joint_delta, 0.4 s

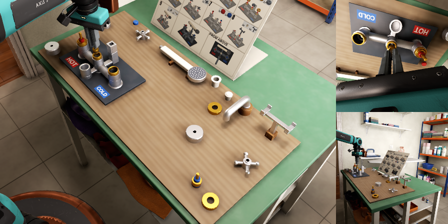R joints -31 -6 107 0 79 1, 518 270 129, 0 0 -100, -50 87 0, 5. Camera 198 -506 790, 39 49 -78, 79 -61 1

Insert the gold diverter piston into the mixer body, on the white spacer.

R502499501500500498495
